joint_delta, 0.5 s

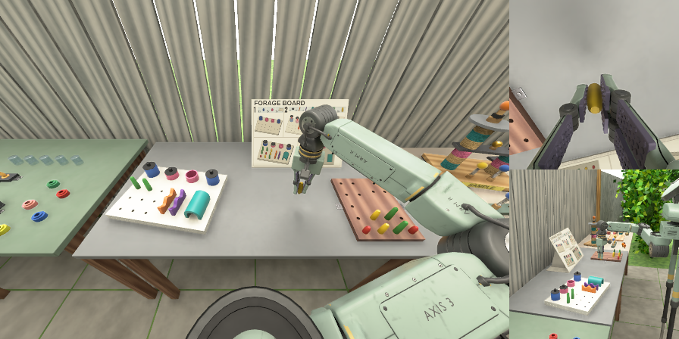R joints 78 98 -79 113 -78 97 -124, 642 -158 101, 0 -1 -100, 34 94 0, 15. Torso joints 617. Base. Head 0 42. Camera 239 0 553, 74 0 -67, 0 -100 0

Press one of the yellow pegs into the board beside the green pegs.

R360528499528530479670485 B500500500 E501500
